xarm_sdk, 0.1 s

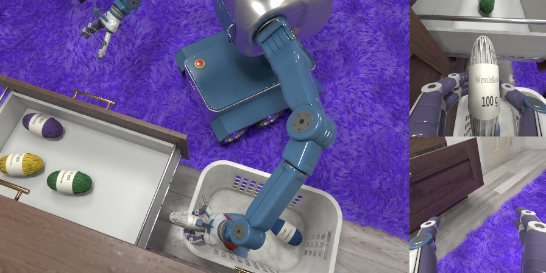R 627 -232 480, 85 20 -48, 14 -98 -16, 126, tips 0 -75 146, 12 74 147, -12 74 147. L 568 572 485, 51 -43 -74, -67 -74 -4, 37, tips 0 36 145, 12 -19 145, -12 -15 144. Camera 574 670 1512, -16 -32 -93, -90 44 0
right.set_servo_cartesian([627.3, -231.5, 480.3, -161.8, -59.7, -7.7])
right.set_gripper_position(850)
right.move_thumb(0.0, -74.9, 145.6)
right.move_index(11.5, 73.6, 146.7)
right.move_middle(-11.5, 73.6, 146.7)
left.set_servo_cartesian([568.1, 572.0, 484.9, -176.7, -41.9, -44.7])
left.set_gripper_position(246)
left.move_thumb(0.0, 36.5, 144.5)
left.move_index(11.5, -19.0, 145.0)
left.move_middle(-11.5, -15.4, 144.3)

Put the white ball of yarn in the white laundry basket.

right.set_servo_cartesian([627.3, -231.5, 480.4, -161.8, -59.8, -7.8])
left.set_servo_cartesian([548.2, 593.8, 437.6, -179.2, -40.9, -39.6])
left.set_gripper_position(148)
left.move_thumb(0.0, 6.8, 135.5)
left.move_index(11.5, 1.0, 136.2)
left.move_middle(-11.5, 4.6, 136.3)
